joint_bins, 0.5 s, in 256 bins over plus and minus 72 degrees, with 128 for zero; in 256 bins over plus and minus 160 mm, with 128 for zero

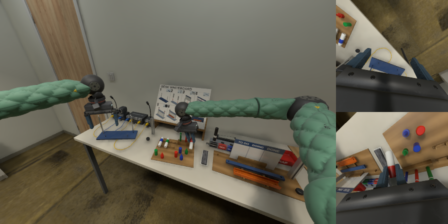R joints 100 54 -104 118 94 -101 108, 648 -288 123, -16 -27 -95, 67 67 -31, 20. L joints 100 48 -87 111 -80 97 -116, 715 187 262, 0 0 -100, 0 100 0, 110. Torso joints 588. Base. Camera 152 -22 579, 88 -21 -44, -23 -97 0

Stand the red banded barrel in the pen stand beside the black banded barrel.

133 146 108 150 56 113 157 31 128 128 128 128 128 128 128 255 129 128 128 128
